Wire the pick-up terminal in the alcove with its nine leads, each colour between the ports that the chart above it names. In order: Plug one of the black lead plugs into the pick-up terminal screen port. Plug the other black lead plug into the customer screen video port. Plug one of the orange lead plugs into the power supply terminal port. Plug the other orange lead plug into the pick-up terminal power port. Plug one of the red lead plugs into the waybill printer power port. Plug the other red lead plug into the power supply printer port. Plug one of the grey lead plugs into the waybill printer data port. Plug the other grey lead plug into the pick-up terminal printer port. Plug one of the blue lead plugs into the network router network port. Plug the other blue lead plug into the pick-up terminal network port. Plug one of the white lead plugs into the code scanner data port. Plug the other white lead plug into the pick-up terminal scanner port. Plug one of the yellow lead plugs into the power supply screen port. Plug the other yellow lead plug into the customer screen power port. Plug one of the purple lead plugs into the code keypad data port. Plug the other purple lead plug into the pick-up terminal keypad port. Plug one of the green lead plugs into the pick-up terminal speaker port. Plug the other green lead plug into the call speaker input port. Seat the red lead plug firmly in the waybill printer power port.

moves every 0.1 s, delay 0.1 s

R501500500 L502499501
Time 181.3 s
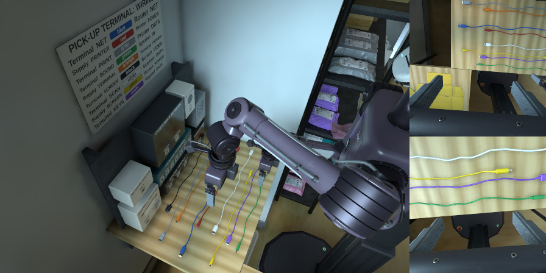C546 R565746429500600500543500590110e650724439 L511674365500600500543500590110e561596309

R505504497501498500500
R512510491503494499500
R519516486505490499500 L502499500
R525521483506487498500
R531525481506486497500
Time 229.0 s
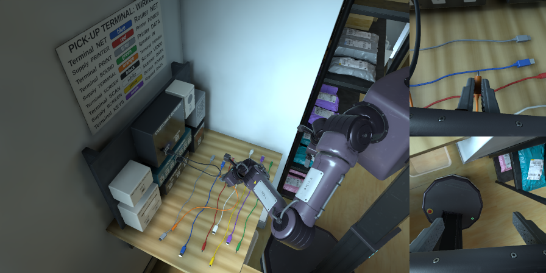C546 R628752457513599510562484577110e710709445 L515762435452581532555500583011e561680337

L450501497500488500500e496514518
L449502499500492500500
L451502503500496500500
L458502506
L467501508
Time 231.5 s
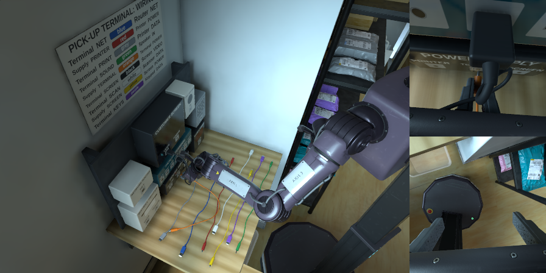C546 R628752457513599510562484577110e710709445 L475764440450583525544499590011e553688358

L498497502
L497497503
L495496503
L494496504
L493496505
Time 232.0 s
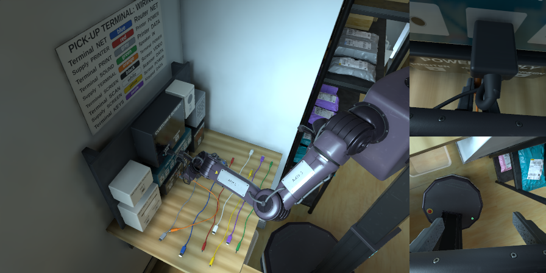C546 R628752457513599510562484577110e710709445 L474764440450583525544499590011e552689360

L491496505
L490496505
L491496505
hold
L494496504
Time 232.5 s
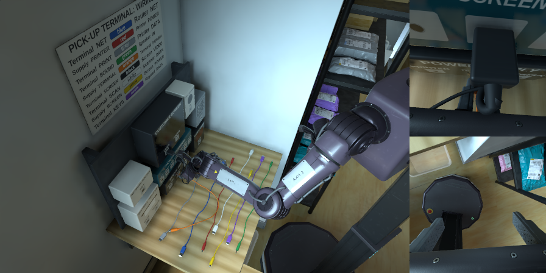C546 R628752457513599510562484577110e710709445 L473764440451583525544499590011e552689361

L497496502
L499496502
L500496501
hold
hold
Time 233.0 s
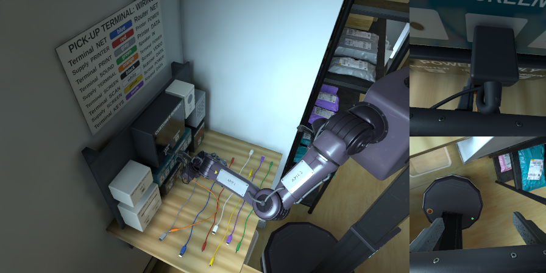C546 R627752457513599510562484577110e710709445 L473764440450583525544499590011e552689359

L500498501
L500499500
L499499501
L497498501
L495498502
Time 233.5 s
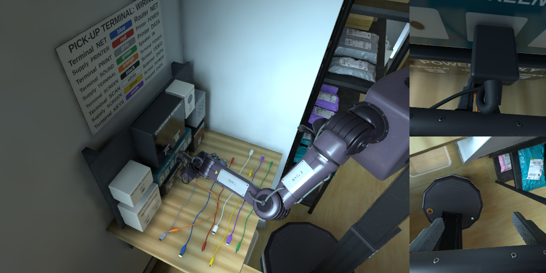C546 R628752457513599510562484577110e710709445 L473764440450583526544499590011e552689360

L494498503
L492498504
L491498504
L491498504
hold
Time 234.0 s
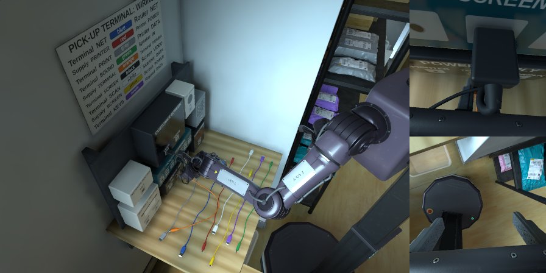C546 R628752457513599510562484577110e710709445 L473764440450583526544499590011e552689361

L496498502
L500498500
L501498499
L502498499
hold
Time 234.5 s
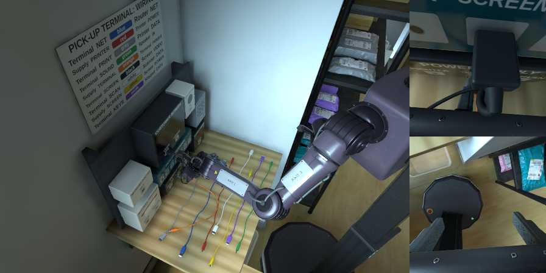C546 R627752457513599510562484577110e710709445 L473764441449582526544499590011e552689360

L502498499
hold
hold
L502498499498500498515
hold
hold
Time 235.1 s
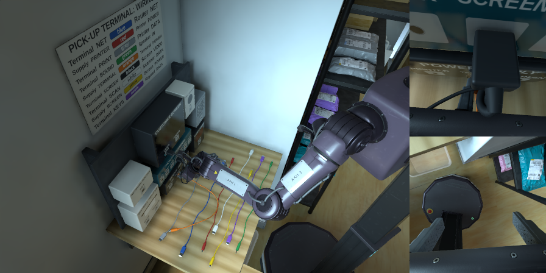C546 R628752457513599510562484577110e710709445 L473764441449582526544499590013e552689359

hold
hold
hold
L503498500
L508495497e499497495
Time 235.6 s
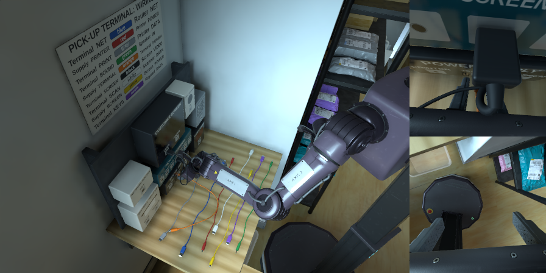C546 R628752457513599510562484577110e710709445 L473764440450583525544499590026e552689359

L516493494e501495488
L526492492499500500500
L536494489
L545497488500500501500
L548499488
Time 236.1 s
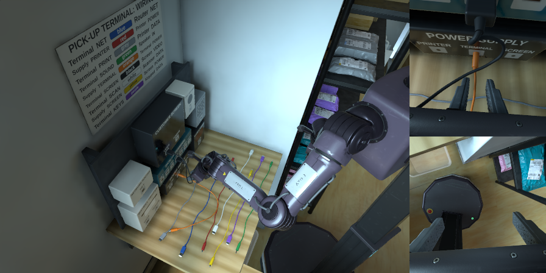C546 R628752457513599510562484577110e710709445 L489761436449583525544500590026e556685348

L549500488501499501500
L548499486
L545496481500498501500e508482475
L535493473500496501500e506477475
L522493463500495500500
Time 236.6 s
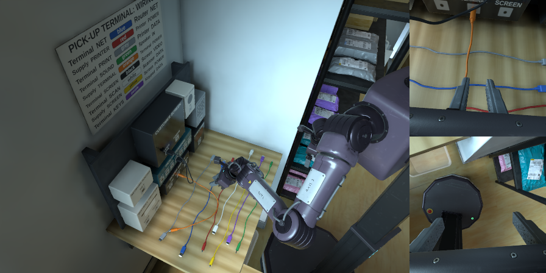C546 R628752457513599510562484577110e710709445 L513760426447582524541500591026e563677333

L505496457500494500500
L488501455500494500500
L478504456500494500500e510485485
L475505457500494500500e507487489
L473504459500494500500e515498492
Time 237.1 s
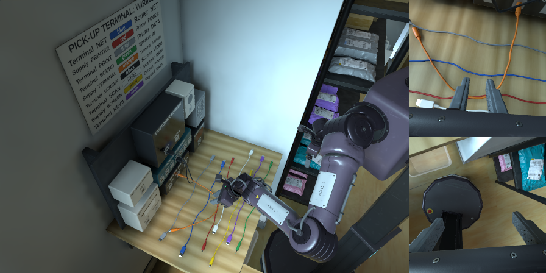C546 R628752457513599510562484577110e710709445 L506760402445582518530499595026e569667323

L471504460500494500500e522509495
L468505465499493501500e520519502
L462507472499491501500e506521510
L458508479500490500500e490517515
L455508485500490500500
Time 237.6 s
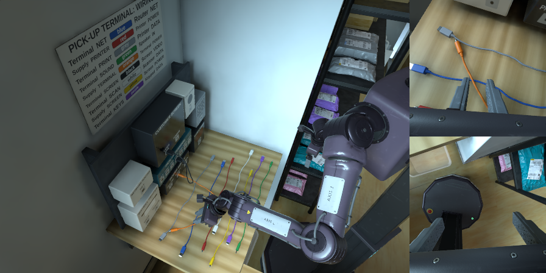C546 R628752457513599510562484577110e710709445 L486764384443582509515500599026e574675325

L458508488500491500500
L465506490500492500500
L475503493500494500500
L485501495500496500500
L493499497
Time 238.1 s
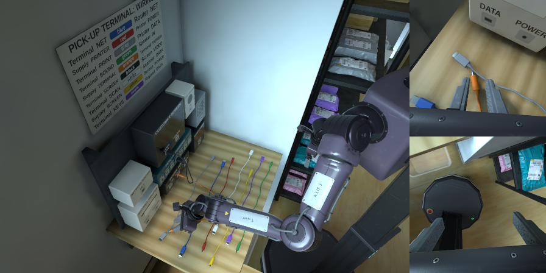C546 R628752457513599510562484577110e710709445 L468768379443582502502499600026e566681334

L498499499500499501500
hold
hold
hold
L502504499
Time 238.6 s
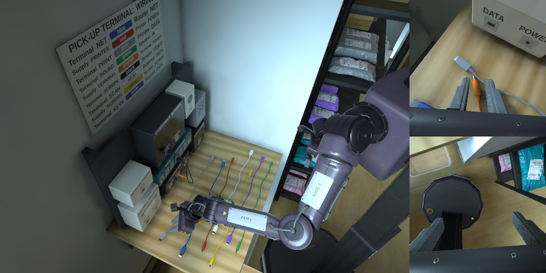C546 R628752457513599510562484577110e710709445 L467768379442582501501499600026e565681335

L503509499
L503510499
L502509499e496501504
L502507500500500500500
L501505499
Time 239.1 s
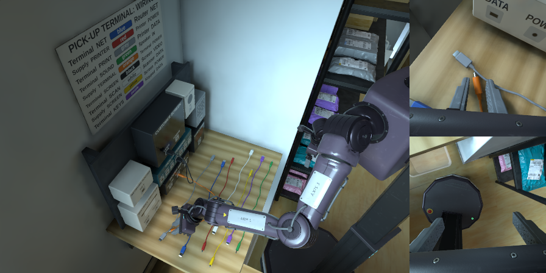C546 R628752457513599510562484577110e710709445 L468774379442582501501500600026e564682336

hold
hold
hold
L501499500500500500474
hold
hold
